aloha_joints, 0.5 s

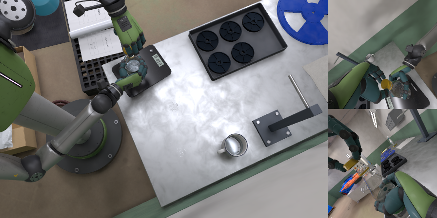R joints 27 -7 -74 82 41 -16 65, 309 375 129, -45 87 -21, 89 46 1, 36, tips 15 17 123, 20 67 125, 4 68 125, -12 74 121, -27 77 109. L joints 54 119 -61 141 102 -38 -6, 313 358 260, 0 -1 -100, -87 49 0, 24, tips 15 -26 124, 21 -68 125, 4 -63 125, -12 -60 122, -27 -62 109. Camera 627 56 1071, -12 21 -97, 87 49 0
[0.938, 2.070, -1.070, 2.452, 1.780, -0.664, -0.111, 0.25, 0.015, -0.026, 0.124, 0.021, -0.068, 0.125, 0.004, -0.063, 0.125, -0.012, -0.060, 0.122, -0.027, -0.062, 0.109, 0.477, -0.127, -1.289, 1.427, 0.724, -0.282, 1.136, 0.37, 0.015, 0.017, 0.123, 0.020, 0.067, 0.125, 0.004, 0.068, 0.125, -0.012, 0.074, 0.121, -0.027, 0.077, 0.109]

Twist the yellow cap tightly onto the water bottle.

[0.968, 2.004, -1.143, 2.323, 1.999, -0.707, -0.284, 0.10, 0.015, -0.036, 0.122, 0.021, -0.064, 0.124, 0.004, -0.057, 0.123, -0.012, -0.060, 0.122, -0.027, -0.062, 0.109, 0.478, -0.125, -1.293, 1.424, 0.727, -0.277, 1.134, 0.22, 0.014, 0.053, 0.113, 0.020, 0.047, 0.118, 0.004, 0.055, 0.120, -0.012, 0.069, 0.120, -0.027, 0.073, 0.109]
